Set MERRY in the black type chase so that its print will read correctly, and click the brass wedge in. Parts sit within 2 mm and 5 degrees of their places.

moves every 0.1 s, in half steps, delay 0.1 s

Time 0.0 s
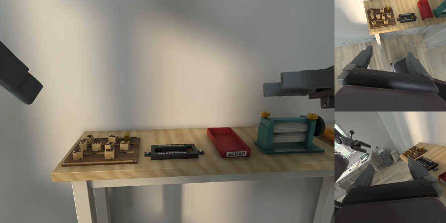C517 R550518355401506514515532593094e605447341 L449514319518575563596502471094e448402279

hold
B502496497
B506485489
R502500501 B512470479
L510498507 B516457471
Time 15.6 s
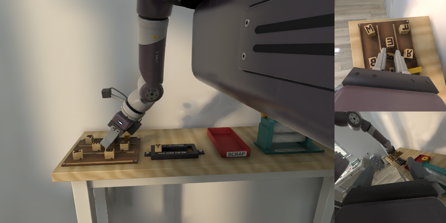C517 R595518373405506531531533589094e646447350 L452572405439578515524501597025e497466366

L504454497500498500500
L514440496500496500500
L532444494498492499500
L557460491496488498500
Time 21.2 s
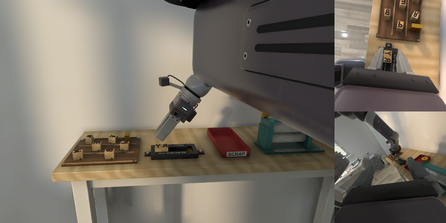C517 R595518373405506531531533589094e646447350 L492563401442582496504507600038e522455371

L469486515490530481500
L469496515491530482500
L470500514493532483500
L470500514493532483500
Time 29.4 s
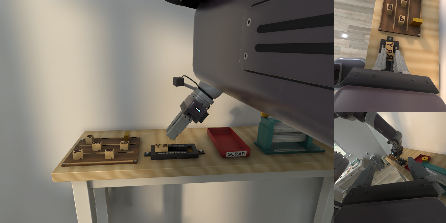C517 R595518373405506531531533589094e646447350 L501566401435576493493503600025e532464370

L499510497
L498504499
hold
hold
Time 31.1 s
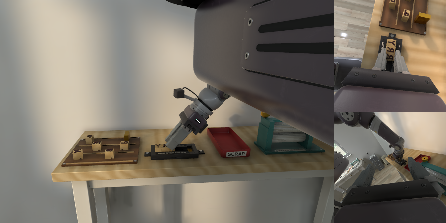C517 R595518373405506531531533589094e646447350 L500573400435576493492502600025e531470370

hold
L498500499
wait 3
L498500499500500500513
hold
hold
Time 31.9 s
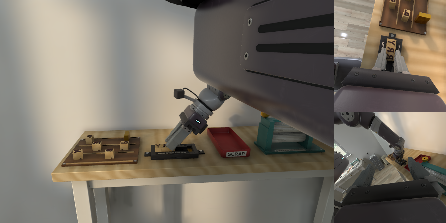C517 R595518373405506531531533589094e646447350 L500573400435576493492502600038e531470370

hold
L499496497
L497484496
L495470497501502498500
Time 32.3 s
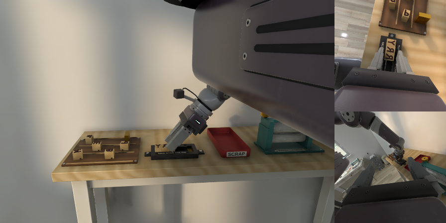C517 R595518373405506531531533589094e646447350 L500573400435576493492502600038e531469370

L484456501495508493500
L474446502490514485500
L464456504485518481500
L460474506484522478500
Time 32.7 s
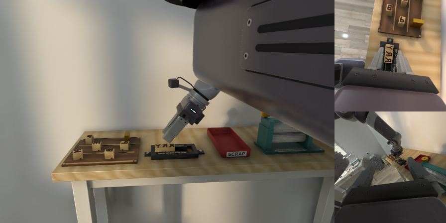C517 R595518373405506531531533589094e646447350 L497563401440580494500507600038e525456370

L459490505487524477500
L459496505490526477500
L457500504492528477500
L459500505495528479500
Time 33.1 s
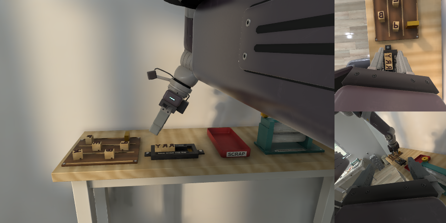C517 R595518373405506531531533589094e646447350 L488562402454589496521515597038e514450370

L457500504497530480500
L456500506501532480500
L458500507503532481500
L459500505504532484500
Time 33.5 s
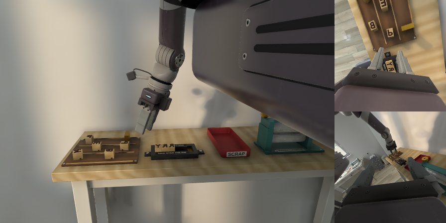C517 R595518373405506531531533589094e646447350 L479562404468595504544511589038e502446369

L459498505507534486500
L457498504511534488500
L457498504512534490500
L460498504513534493500
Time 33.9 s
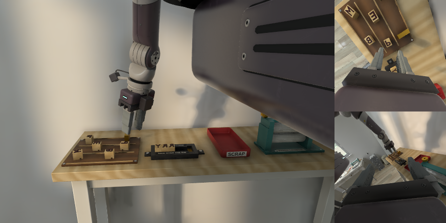C517 R595518373405506531531533589094e646447350 L470562405480597516565501576038e490444367

L461498504514534496500
L461496504515532497500
L461496504518532500500
L462496503519532503500
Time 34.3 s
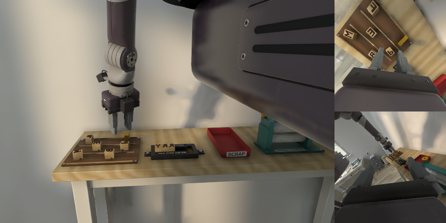C517 R595518373405506531531533589094e646447350 L462562406489595530582491557038e481444363

L462494503520532506500
L462496503520530506500
L462498503520528509500
L465502502521528511500
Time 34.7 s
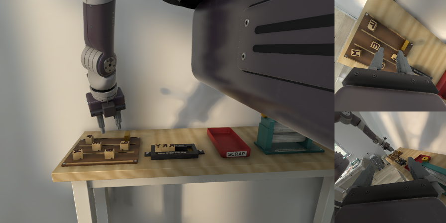C517 R595518373405506531531533589094e646447350 L454562407494589545593488535038e474448356

L465504502522528514500e475528475
L466506500521526516500
L470508500519522515500
L478512499518518514500
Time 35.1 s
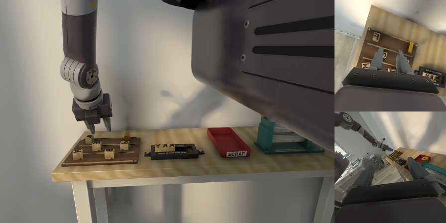C517 R595518373405507531531533589094e646447350 L447563408496581559599495514038e469455351

L487510500511510510500
L494506499504504505500
hold
hold
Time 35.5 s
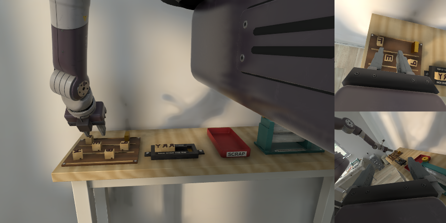C517 R595518373405507531531533589094e646447350 L444566408496577564600500507038e468459349

hold
hold
L503508499
L503520499
L501528498
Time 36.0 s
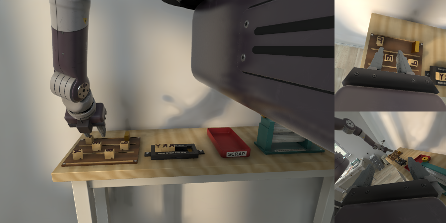C517 R595518373405506531531533589094e646447350 L444568408496577564600500507038e468461349

L499528497500498500500
L502524496
L502516496
L501506498
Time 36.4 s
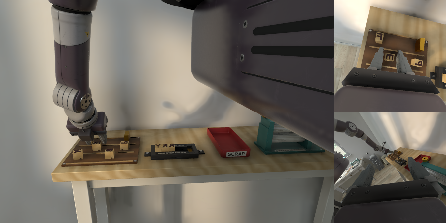C517 R595518373405507531531533589094e646447350 L444573408495577564600500508038e468466349

hold
hold
L501498498500500500462
hold
hold
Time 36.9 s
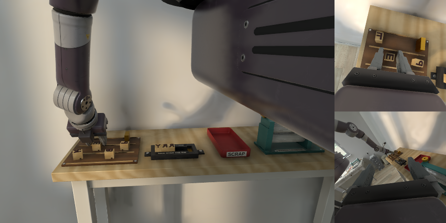C517 R595518373405506531531533589094e646447350 L444573408495577564600500508025e468466349

hold
L501496498
L501482498
L501464498
L510446498500506500500
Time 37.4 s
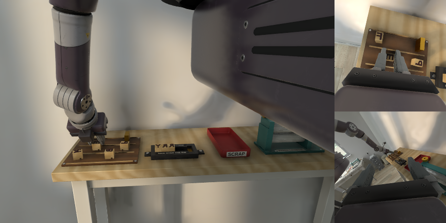C517 R595518373405506531531533589094e646447350 L444571408495577564600500508025e468463349

L524436497498514499500
L545450497498524499500
L561470496497534496500
L569486494497538496500
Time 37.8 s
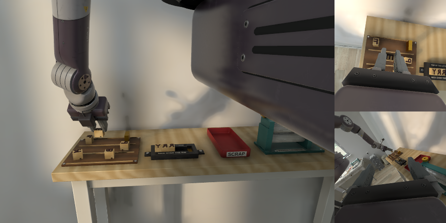C517 R595518373405506531531532589094e646447350 L451560407503578563600500495025e470452349

L569494494497540496500
L569498494500540496500
L568498491500540496500
L566498490500540496500
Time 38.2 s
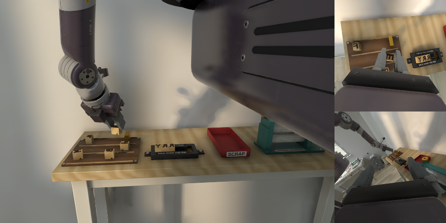C517 R595518373405506531531533589094e646447350 L465559407522578558595497468025e471451352

L565500492500540496500
L563500492502540496500
L561498492501540498500
L562498490501540498500
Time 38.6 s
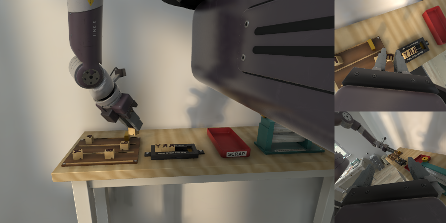C517 R595518373405506531531533589094e646447350 L479559405540577550581496441025e473451355

L559498491501540498500
L557498491501540498500
L557498491501540498500
L555498491501538498500
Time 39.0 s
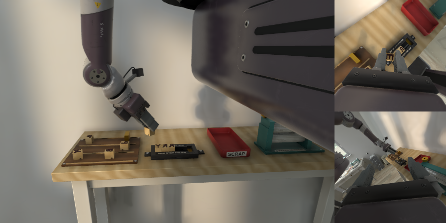C517 R595518373405506531531533589094e646447350 L491559404553577536560495420025e477452360

L552498491503538499500
L550504490503540499500
L549510492502540501500
L548518491502538501500
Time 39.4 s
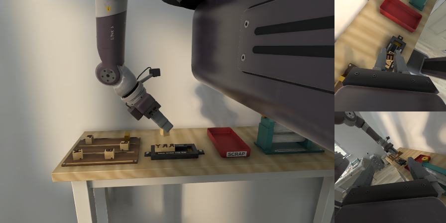C517 R595518373405506531531533589094e646447350 L503560402562576520534496406025e482455365

L545522492502536501500
L536526492502530501500
L526524493502520501500
L514520496502512501500
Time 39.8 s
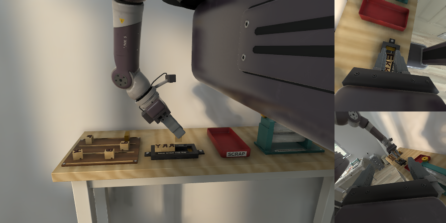C517 R595518373405506531531533589094e646447350 L511565401564576505510497401025e487461369

L503512499
L499506497
hold
hold
